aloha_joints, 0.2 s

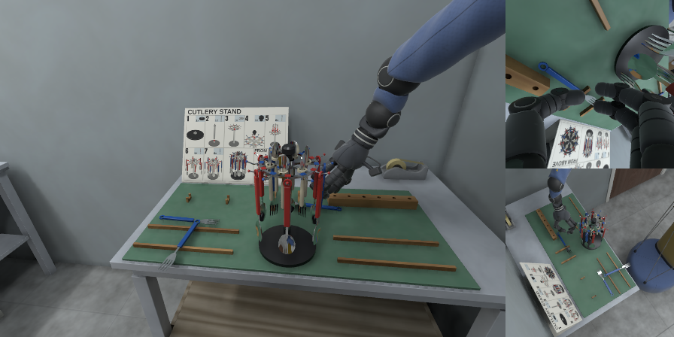R joints 85 56 -124 86 -37 22 -11, 739 -408 96, 1 46 -89, -71 62 32, 13, tips 0 -19 159, 15 17 160, -15 17 160. Torso joints 894. Base. Camera 76 -320 504, 88 16 -44, 15 -99 -5
[1.482, 0.975, -2.159, 1.508, -0.639, 0.383, -0.200, 0.09, 0.000, -0.019, 0.159, 0.015, 0.017, 0.160, -0.015, 0.017, 0.160, 0.894, 0.000, 0.000, 0.000]

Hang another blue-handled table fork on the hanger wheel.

[1.498, 0.905, -2.169, 1.499, -0.717, 0.264, -0.464, 0.09, 0.000, -0.019, 0.159, 0.015, 0.017, 0.160, -0.015, 0.017, 0.160, 0.893, 0.000, 0.000, 0.000]
